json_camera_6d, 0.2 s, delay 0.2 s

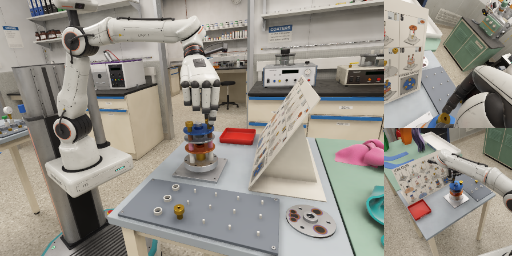R 53 -30 678, 7 94 33, 15 31 -94, 7, tips 23 46 177, 23 86 179, 10 62 99, -14 59 89, -31 57 80. Base. Camera 373, -7 -94 -33
{"arm": {"position": [0.053, -0.030, 0.678], "rotation": [0.986, -0.112, 0.123, 0.152, 0.313, -0.937], "gripper": 0.007, "thumb": [0.023, 0.046, 0.177], "index": [0.023, 0.086, 0.179], "middle": [0.010, 0.062, 0.099], "ring": [-0.014, 0.059, 0.089], "little": [-0.031, 0.057, 0.080]}, "base": [0.000, 0.000, 0.000]}

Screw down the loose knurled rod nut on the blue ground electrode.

{"arm": {"position": [0.052, -0.031, 0.679], "rotation": [0.986, -0.110, 0.122, 0.151, 0.315, -0.937], "gripper": 0.013, "thumb": [0.017, 0.041, 0.176], "index": [0.027, 0.088, 0.178], "middle": [0.010, 0.062, 0.099], "ring": [-0.014, 0.059, 0.089], "little": [-0.030, 0.058, 0.079]}, "base": [0.000, 0.000, 0.000]}
